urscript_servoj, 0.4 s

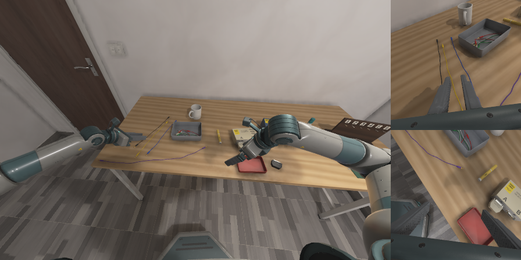R joints 54 56 -57 143 -117 91 36, 471 -212 170, 32 21 -92, 64 -76 6, 128. L joints 48 62 -64 107 -116 36 6, 668 291 93, 58 -45 -68, -62 -79 0, 25. Torso joints 705. Base. Camera 136 -3 673, 70 -3 -71, -4 -100 0
servoj([0.9406, 0.9733, -0.9903, 2.4886, -2.0395, 1.5824, 0.6305]) # right
rq_move(0) # right
servoj([0.8297, 1.0899, -1.1180, 1.8713, -2.0285, 0.6280, 0.1084]) # left
rq_move(204) # left
set_torso([0.705])
set_base([0.000, 0.000, 0.0000])

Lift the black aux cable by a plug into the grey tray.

servoj([0.9410, 0.9725, -0.9909, 2.4874, -2.0397, 1.5833, 0.6302]) # right
servoj([0.7273, 1.2367, -1.1316, 1.8198, -1.8457, 0.4389, -0.0947]) # left
set_base([0.000, 0.000, 0.0001])
